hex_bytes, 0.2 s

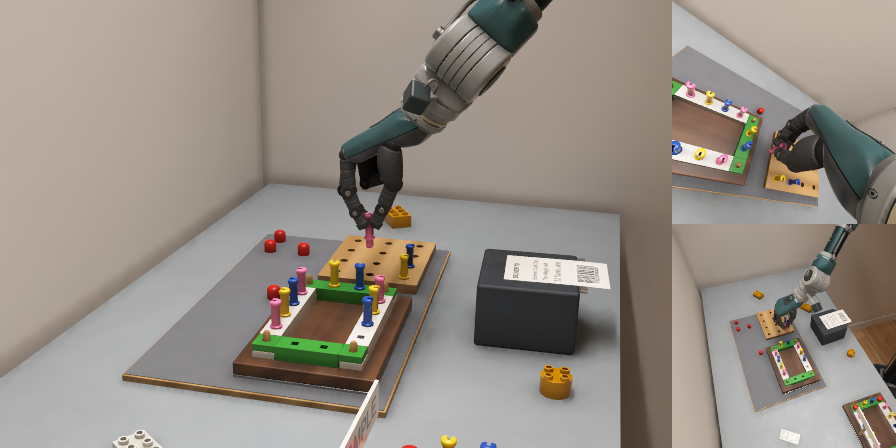R 41 325 968, -1 100 2, -89 -1 45, 0, tips 15 40 124, 24 54 125, 7 55 125, -10 41 57, -21 41 52. Base. Camera 443, 0 33 95, 100 0 0

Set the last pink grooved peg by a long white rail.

A787097F27DE802741FFF800800800800800800800800800800800800800800800800800800
